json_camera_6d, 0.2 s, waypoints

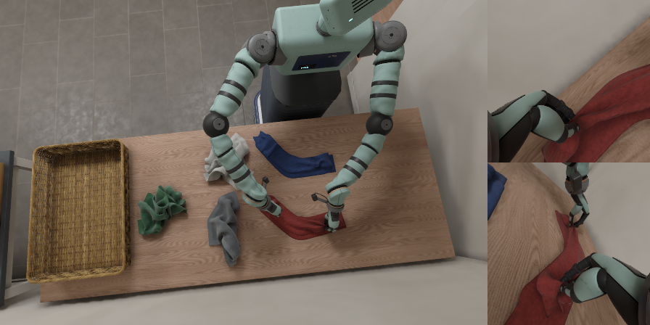R 126 199 1138, 1 20 98, 80 59 -13, 0, tips 13 38 102, 18 48 106, 1 43 103. L 351 263 1125, -5 39 92, -18 -91 38, 2, tips 14 -34 103, 18 -48 105, 4 -48 104. Base. Camera 1186, -1 -20 -98
{"right": {"position": [0.126, 0.199, 1.138], "rotation": [0.604, -0.783, 0.149, 0.797, 0.590, -0.128], "gripper": 0.000, "thumb": [0.013, 0.038, 0.102], "index": [0.018, 0.048, 0.106], "middle": [0.001, 0.043, 0.103]}, "left": {"position": [0.351, 0.263, 1.125], "rotation": [-0.982, 0.148, -0.118, -0.182, -0.909, 0.376], "gripper": 0.002, "thumb": [0.014, -0.034, 0.103], "index": [0.018, -0.048, 0.105], "middle": [0.004, -0.048, 0.104]}, "base": [0.000, 0.000, 0.000]}

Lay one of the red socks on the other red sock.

{"right": {"position": [0.127, 0.199, 1.143], "rotation": [0.604, -0.783, 0.149, 0.797, 0.588, -0.140], "gripper": 0.000, "thumb": [0.018, 0.067, 0.084], "index": [0.016, 0.024, 0.093], "middle": [0.004, 0.035, 0.099]}, "left": {"position": [0.350, 0.264, 1.128], "rotation": [-0.982, 0.140, -0.127, -0.177, -0.916, 0.361], "gripper": 0.000, "thumb": [0.015, -0.049, 0.097], "index": [0.017, -0.037, 0.100], "middle": [0.003, -0.044, 0.102]}, "base": [0.000, 0.001, 0.000]}
